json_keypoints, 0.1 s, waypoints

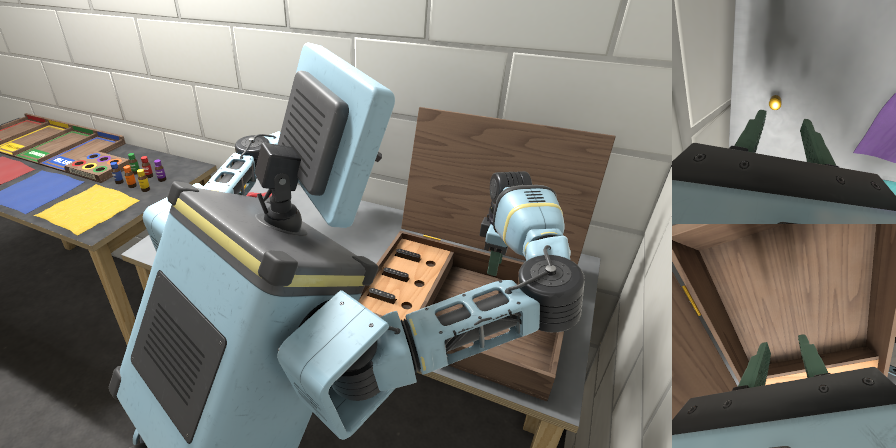R 584 -200 157, 0 1 -100, -94 -34 -1, 40. L 649 366 96, -1 0 -100, -94 -35 1, 49. Base. Camera -277 -628 891, 54 63 -56, 74 -67 -3
{"right": {"points": [583.1, -200.9, 276.7, 611.8, -190.0, 156.9, 555.3, -210.5, 156.6]}, "left": {"points": [650.4, 366.4, 215.7, 617.2, 354.1, 95.9, 681.8, 378.3, 95.4]}, "base": [0.0, 0.0, 0.000]}

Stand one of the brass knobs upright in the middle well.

{"right": {"points": [584.1, -201.1, 276.0, 611.7, -190.2, 155.9, 555.1, -210.3, 156.1]}, "left": {"points": [660.1, 373.1, 192.5, 628.1, 360.9, 72.4, 692.5, 385.5, 72.5]}, "base": [0.0, -0.4, 0.001]}
